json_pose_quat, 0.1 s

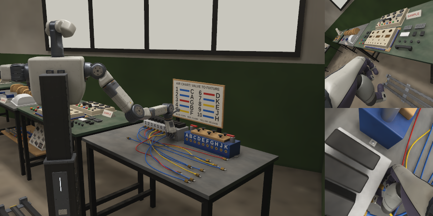R 279 -692 30, 49 24 -84, -71 -44 -54, 1, tips 17 35 106, 19 58 107, 6 45 63, -10 43 56, -22 42 51. L 501 254 317, 0 0 -100, -100 0 0, 15, tips 17 -25 106, 17 -68 107, 6 -44 74, -10 -40 66, -21 -39 60. Base. Camera -1789 -329 728, 96 -15 -22, -15 -99 0
{"right": {"position": [0.279, -0.692, 0.030], "rotation": [0.234, -0.833, 0.474, -0.162], "gripper": 0.001, "thumb": [0.017, 0.035, 0.106], "index": [0.019, 0.058, 0.107], "middle": [0.006, 0.045, 0.063], "ring": [-0.010, 0.043, 0.056], "little": [-0.022, 0.042, 0.051]}, "left": {"position": [0.501, 0.254, 0.317], "rotation": [0.000, 0.707, -0.707, 0.001], "gripper": 0.015, "thumb": [0.017, -0.025, 0.106], "index": [0.017, -0.068, 0.107], "middle": [0.006, -0.044, 0.074], "ring": [-0.010, -0.040, 0.066], "little": [-0.021, -0.039, 0.060]}, "base": [0.000, 0.000, 0.000]}

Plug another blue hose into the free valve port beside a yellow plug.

{"right": {"position": [0.288, -0.699, 0.035], "rotation": [0.340, -0.787, 0.471, -0.207], "gripper": 0.000, "thumb": [0.022, 0.060, 0.088], "index": [0.024, 0.035, 0.091], "ring": [-0.011, 0.042, 0.056], "little": [-0.021, 0.041, 0.051]}, "left": {"position": [0.502, 0.254, 0.317], "gripper": 0.016, "thumb": [0.016, -0.025, 0.106], "index": [0.017, -0.069, 0.107], "middle": [0.006, -0.044, 0.075]}}
